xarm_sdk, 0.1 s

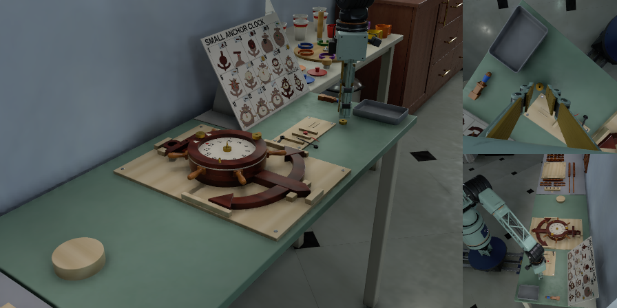R 782 -478 47, 0 0 -100, -50 87 0, 36. Base. Camera 175 898 657, 53 -71 -46, -80 -60 -1
arm.set_servo_cartesian([781.7, -477.5, 46.5, 179.9, 0.2, -149.9])
arm.set_gripper_position(173)
base.move(0.0, 0.0, 0.0)

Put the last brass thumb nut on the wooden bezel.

arm.set_servo_cartesian([781.7, -477.5, 40.5, 180.0, 0.1, -150.0])
